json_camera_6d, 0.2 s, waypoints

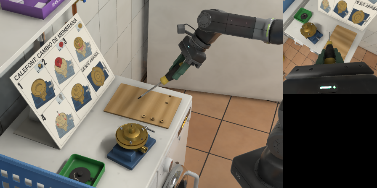R 113 -72 1538, -57 70 42, -22 -63 74, 29. Camera 1152, 1 -75 -66
{"arm": {"position": [0.113, -0.072, 1.538], "rotation": [-0.791, -0.329, -0.515, -0.224, -0.628, 0.745], "gripper": 0.029}}

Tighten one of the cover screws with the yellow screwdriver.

{"arm": {"position": [0.103, -0.073, 1.466], "rotation": [-0.887, -0.079, -0.455, -0.315, -0.617, 0.721], "gripper": 0.000}}
